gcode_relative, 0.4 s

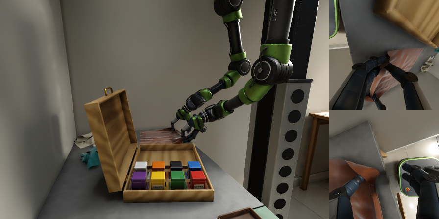R 334 -240 18, 10 -25 -96, -99 1 -10, 79, tips 0 -48 146, 12 48 147, -12 48 147. L 348 -50 34, 55 -10 -83, 82 23 52, 0, tips 0 4 145, 12 -4 147, -12 -4 148. Base. Camera 530 827 399, -8 -97 -22, -100 9 0

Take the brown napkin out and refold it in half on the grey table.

T1 G91 G1 X-9.9 Y-12.1 Z4.0 A0.0 B0.0 C0.0 S79.4
